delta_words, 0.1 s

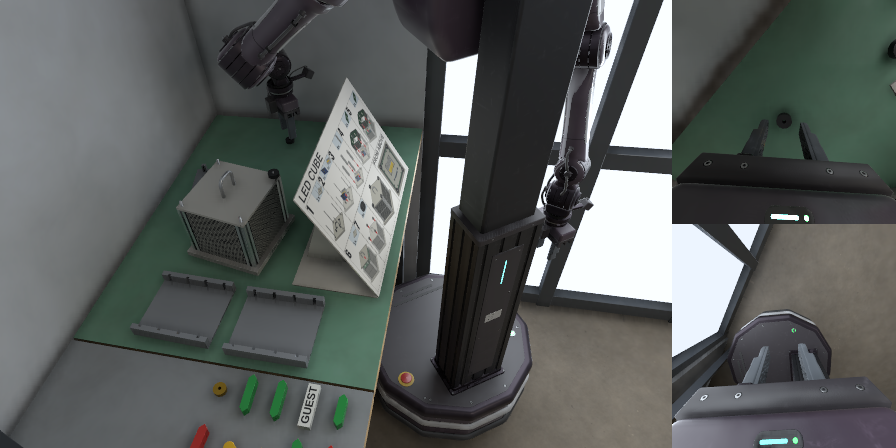R 492 1132 948, 0 100 0, 38 0 -93, 40. L -204 858 1207, 1 100 0, 47 0 -88, 44. Base. Camera 1724, -6 72 69, 100 8 0

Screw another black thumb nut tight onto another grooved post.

R right 0 L down 2 tipaway 0 B500500500
